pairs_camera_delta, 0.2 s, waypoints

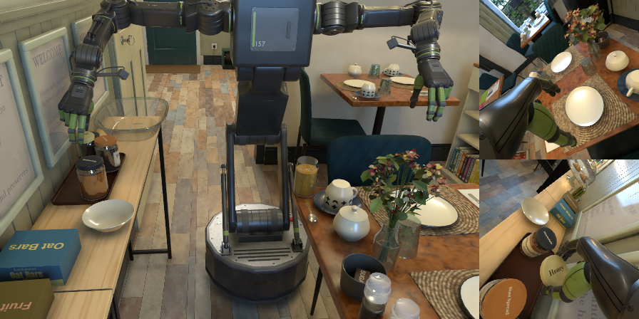R -445 -70 1028, -21 88 43, 9 46 -88, 58, tips 15 10 124, 24 83 125, 6 83 125, -10 43 56, -22 42 51. L 520 -141 1038, -3 89 45, -9 -45 89, 90, tips 15 6 124, 24 -99 125, 7 -100 126, -10 -40 66, -22 -39 59. Camera 1365, 2 -89 -45

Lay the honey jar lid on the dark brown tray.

R: position x=-7 y=+2 z=+1 rotation rx=+0.0 ry=+0.0 rz=+0.1 grip=-14 thumb thumb_x=+4 thumb_y=+40 thumb_z=-10 index index_x=-2 index_y=-23 index_z=-4 middle middle_x=+0 middle_y=-20 middle_z=-5 ring ring_x=+0 ring_y=+0 ring_z=+0 little little_x=+0 little_y=+0 little_z=+0 | L: position x=+1 y=+0 z=+0 rotation rx=+0.2 ry=+0.8 rz=+0.5 grip=+1 thumb thumb_x=+0 thumb_y=+0 thumb_z=+0 index index_x=+0 index_y=+0 index_z=+1 middle middle_x=+0 middle_y=+0 middle_z=+0 ring ring_x=+0 ring_y=+0 ring_z=-1 little little_x=+0 little_y=+1 little_z=+0
